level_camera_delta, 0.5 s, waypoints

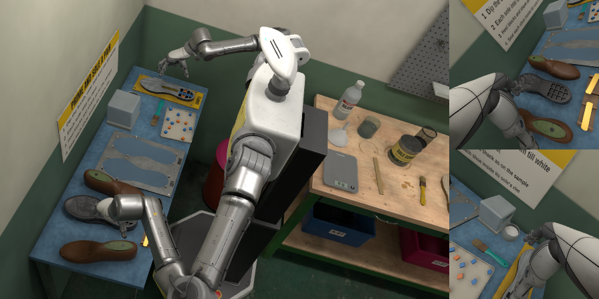R 60 1250 1421, 9 99 -7, -99 9 6, 104, tips 9 -10 133, 26 112 135, 6 113 135, -11 44 76. L -80 1252 633, 13 98 -12, 72 -18 -67, 104, tips 9 10 133, 25 -112 135, 6 -113 135, -11 -113 131. Base. Camera 1439, 18 76 62, 97 -24 0

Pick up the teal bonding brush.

R496511491501473501485t502511500i500490500m500491500r500500496 L493524524505525502490t501494500i500505501m500505500r500505500 B500500500
